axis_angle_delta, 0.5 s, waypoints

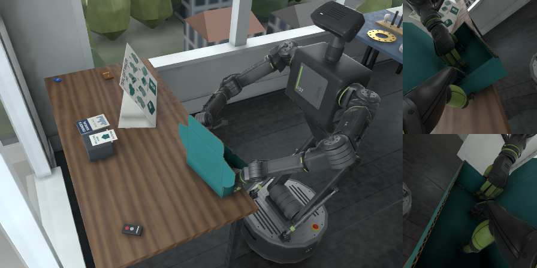R 518 -41 17, 7 1 -100, 1 100 1, 77, tips 16 0 124, 21 92 125, 4 92 125, -12 92 121, -27 93 108. L 500 111 24, 6 3 -100, -23 97 1, 15, tips 15 -40 123, 21 -69 125, 4 -70 125, -13 -70 122, -27 -71 109. Base. Camera 1064 842 1134, -36 -66 -66, -89 45 3

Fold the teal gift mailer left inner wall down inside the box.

right position: -0.2 -0.2 -1.4; rotation: -0.79 0.56 0.24 0.5; gripper: 7.3; thumb: -0.1 0.3 0.0; index: 0.0 0.0 0.1; middle: 0.0 0.0 0.0; ring: 0.0 0.0 0.0; little: 0.0 0.1 -0.1
left position: 0.1 0.2 -0.1; rotation: 0.35 0.20 0.92 0.2; gripper: 0.0; thumb: 0.3 -2.5 -1.2; index: -0.1 1.6 -0.5; middle: 0.1 0.7 -0.2; ring: 0.1 0.4 -0.1; little: 0.0 0.5 0.0
base: 0.0 0.0 0.0
